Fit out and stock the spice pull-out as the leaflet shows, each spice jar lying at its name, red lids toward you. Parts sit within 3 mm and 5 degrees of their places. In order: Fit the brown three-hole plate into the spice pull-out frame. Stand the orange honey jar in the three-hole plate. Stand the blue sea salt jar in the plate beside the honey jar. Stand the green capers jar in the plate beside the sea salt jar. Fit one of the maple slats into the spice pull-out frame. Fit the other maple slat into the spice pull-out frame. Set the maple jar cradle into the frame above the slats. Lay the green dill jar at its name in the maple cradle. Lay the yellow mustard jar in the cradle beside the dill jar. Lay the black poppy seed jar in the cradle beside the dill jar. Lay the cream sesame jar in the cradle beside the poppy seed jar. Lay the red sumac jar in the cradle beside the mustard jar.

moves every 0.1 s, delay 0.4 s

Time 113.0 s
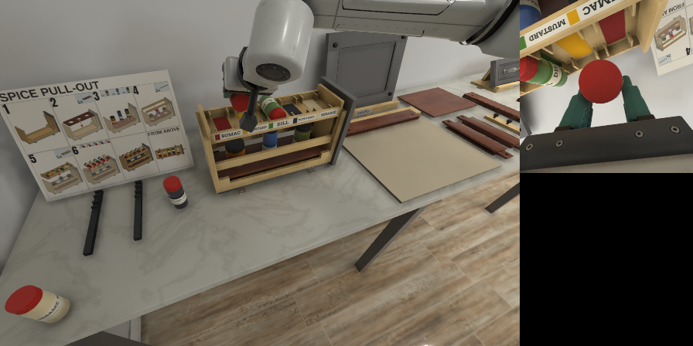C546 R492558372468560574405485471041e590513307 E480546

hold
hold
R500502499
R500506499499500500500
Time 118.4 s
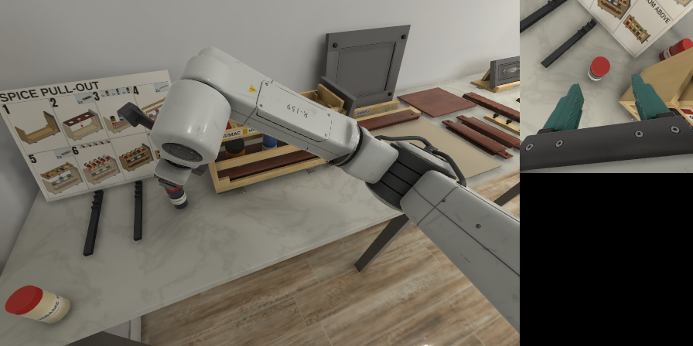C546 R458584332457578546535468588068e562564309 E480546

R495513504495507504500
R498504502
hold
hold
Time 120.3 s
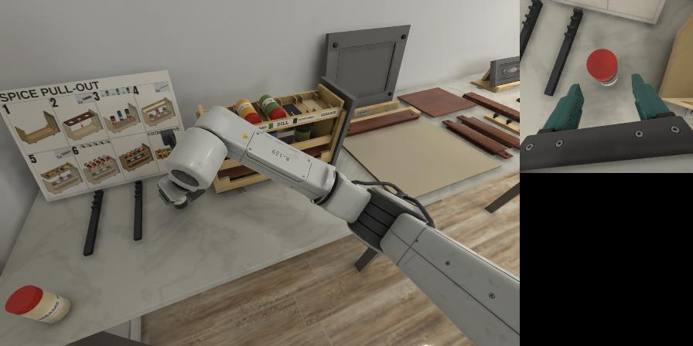C546 R452607337456581540567500574068e557582300 E480546

R497505502
hold
R500499500
R500499500500500500463
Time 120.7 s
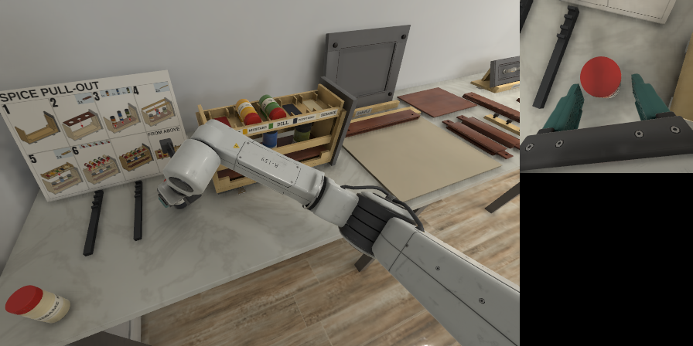C546 R448615340456581540567500574068e553583298 E480546

hold
R500500500
hold
hold
hold
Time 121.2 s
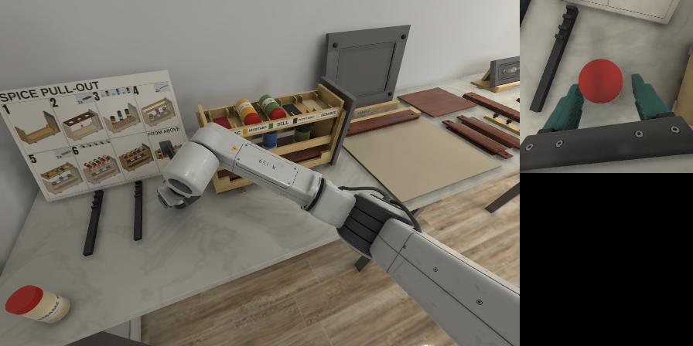C546 R447616341456581540567500574068e553584298 E480546

hold
hold
hold
hold
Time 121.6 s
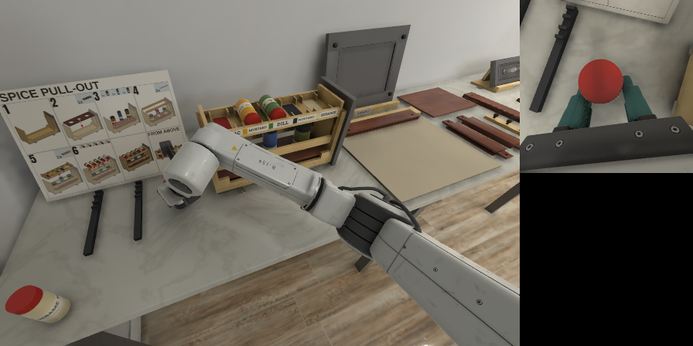C546 R447616341456581540567500574043e553584298 E480546

R500490500501499499500
R500479500502497498500
R500463500505493497500
R500453500509489494500
R501444501513484491500
R500440500515481489500e498461518
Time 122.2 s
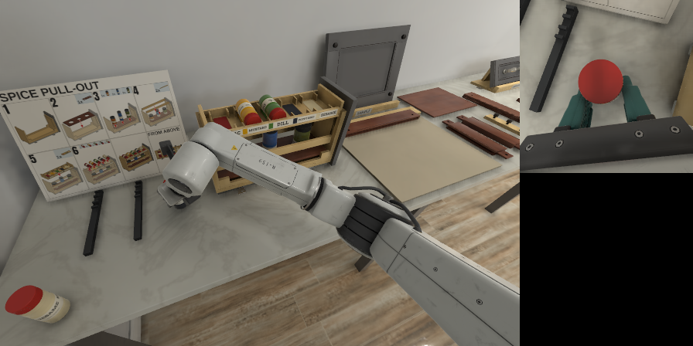C546 R447615341456581540567499574042e553583299 E480546

R501439501516479488500
R502440502517478487500
R508442506518477485500
R515446510519477484500
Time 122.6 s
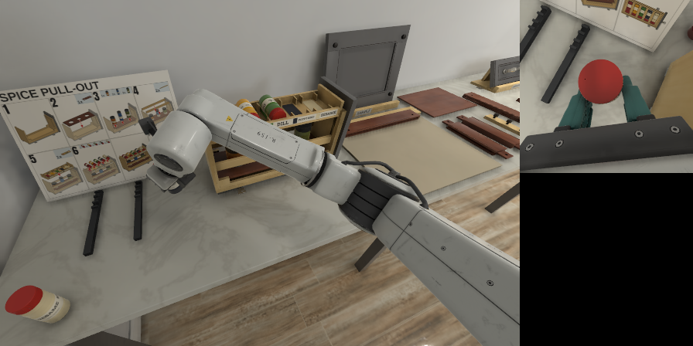C546 R447597341457579543554484583042e552571305 E480546

R525454515519478484500
R533463519518478483500
R539473523518478482500e534476501
R541480524518479481500
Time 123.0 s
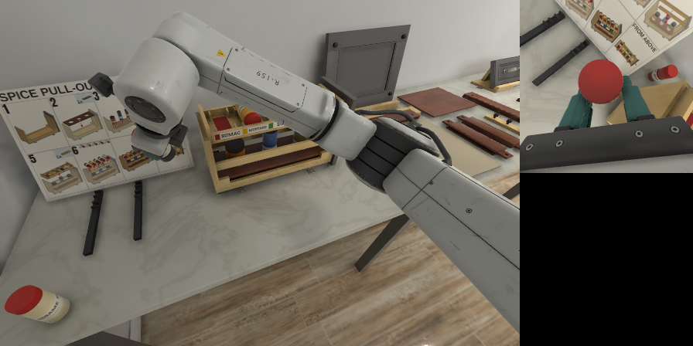C546 R449572342457576548520455587042e553552312 E480546

R544487525518479481500
R545491526518479480500
R546495526517480480500
R546497526517480479500
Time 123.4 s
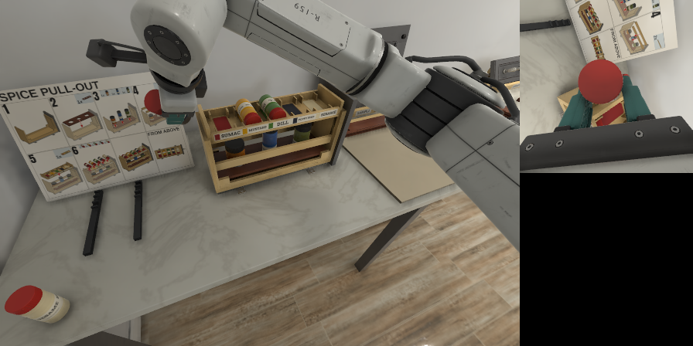C546 R462556350459573555478434572042e565537314 E480546

R547499527517480478500
R548500527517481477500e536494487
R550502528516482477500
R551502529516482477500
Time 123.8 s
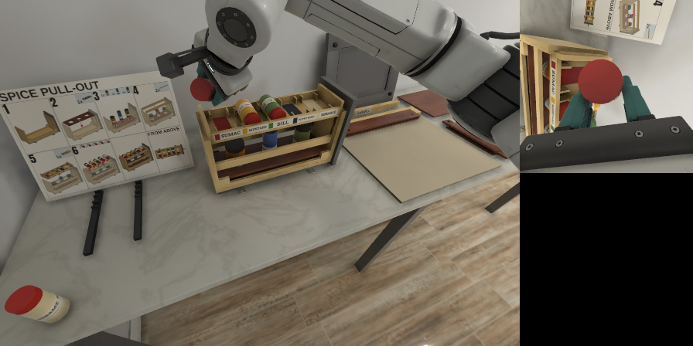C546 R480552361462569562441431541042e582531311 E480546

R552504529515483477500
R551505529514484477500
R545515525513485478500e524502485
R536524520511486479500e517507489
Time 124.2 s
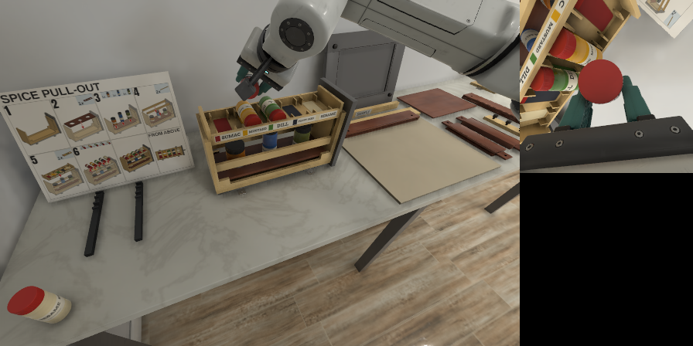C546 R501553373466565568414449505042e598529306 E480546

R521527511508490484500
R507522504505494491500
R501513500503498496500
R500505499
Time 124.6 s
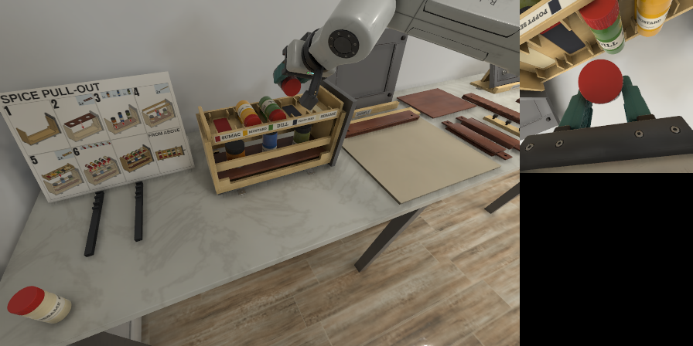C546 R522556385470561573405482476042e610527299 E480546

hold
hold
R499503500500499500500
R499507501
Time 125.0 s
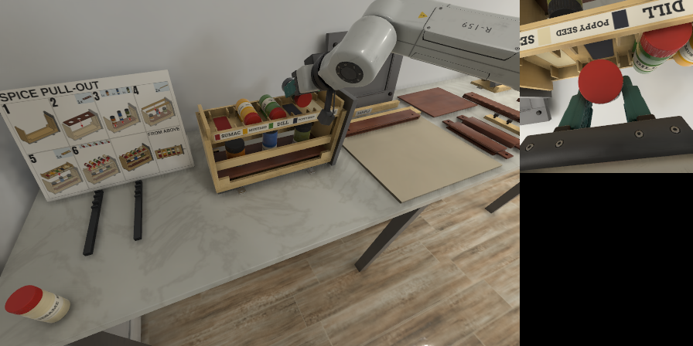C546 R527565388472560575406499465042e613529297 E480546

R500511501
R500512500
R500513500
R500511499
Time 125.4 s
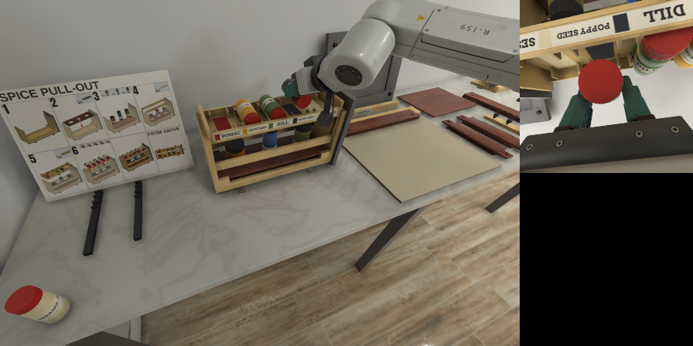C546 R527566388472559575406500465042e613529297 E480546

R500508499
R501505500
hold
hold
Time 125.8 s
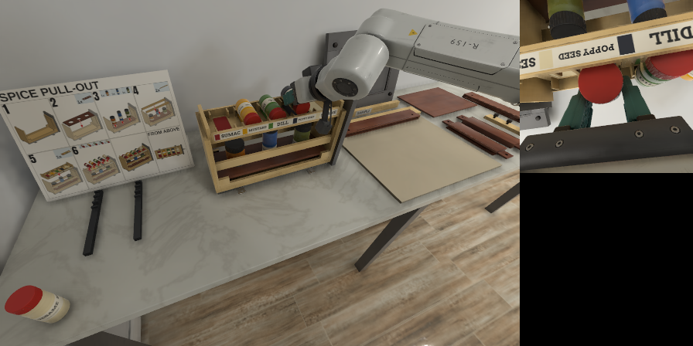C546 R527571388471559575407500464042e612532297 E480546

R500500500500500500510
R500500500500500500508
hold
hold
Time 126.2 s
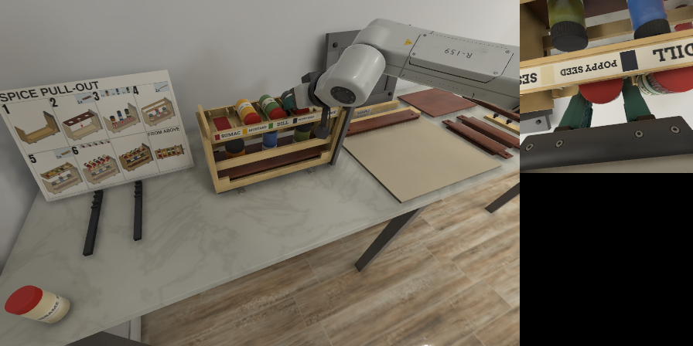C546 R527574388471559575407500465042e613534297 E480546

hold
hold
hold
hold
hold
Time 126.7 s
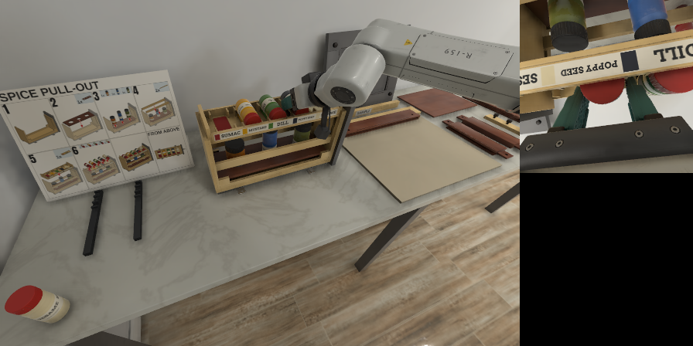C546 R527574388471559575407500464052e613534297 E480546

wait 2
R501489495
R503479490500500501500
R505469485498501504500
R501467481495502507500e510488492
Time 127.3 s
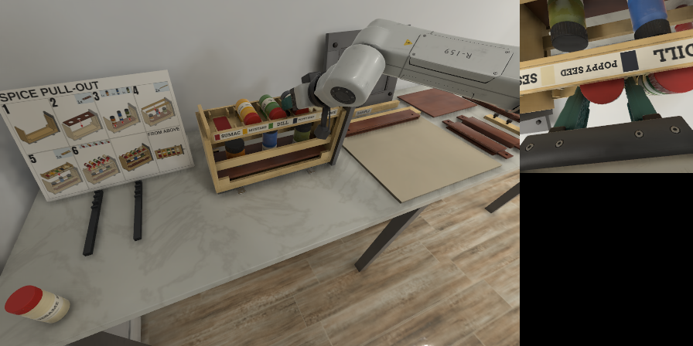C546 R527574388471559575407500464050e612534297 E480546

R484475471492504513500
R464491459488506519518
R452505454485507521500
R450511454484507521500
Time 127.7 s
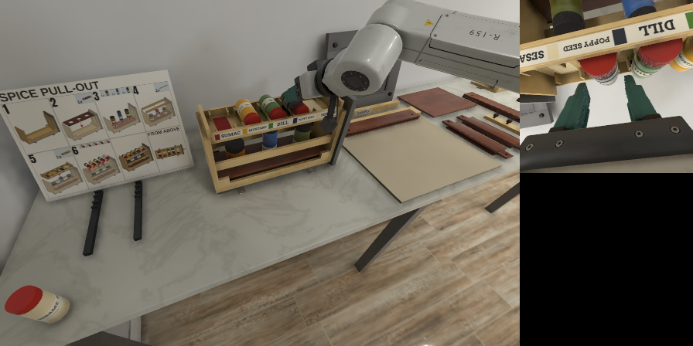C546 R529564383470560574406496466050e615529295 E480546

R450516454482508521500e479528513
R450516453480509521500e477531513
R449516453478510521500e472533513
R450516453477511520500
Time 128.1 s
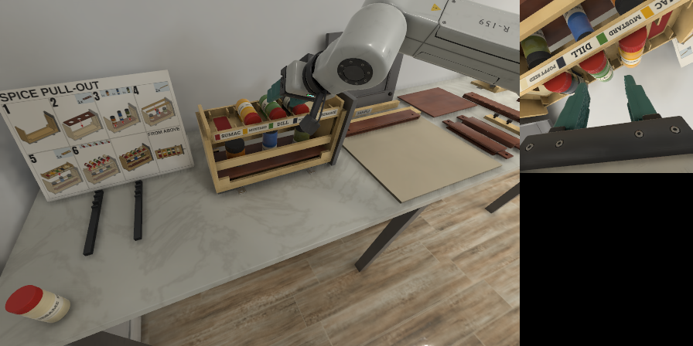C546 R513562367460563566409466477053e614531296 E480546

R450518453475511518500
R450518453474512516500
R450517453473513515500
R451516453473513514500
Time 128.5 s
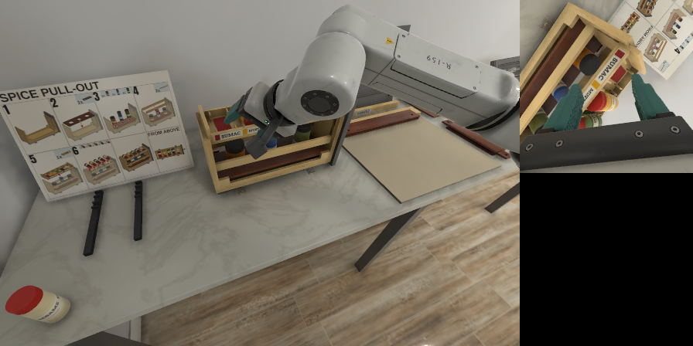C546 R492569347448567553423436504068e604544302 E480546

R452517454473513511500e452530503
R452517454473514509500
R451517453473514507500
R452517453473514506500
